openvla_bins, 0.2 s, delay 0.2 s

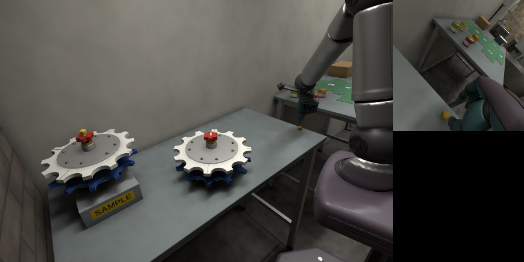R 500 -61 987, 8 87 49, 64 -42 64, 16, tips 15 25 124, 15 68 125, 6 44 74, -10 40 66, -22 39 60. Base. Camera 1374, -8 -87 -48

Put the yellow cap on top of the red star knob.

128 136 133 128 128 128 41 128 128 128 128 128 128 128 128 128 128 128 128 128 128 128 128 128 128
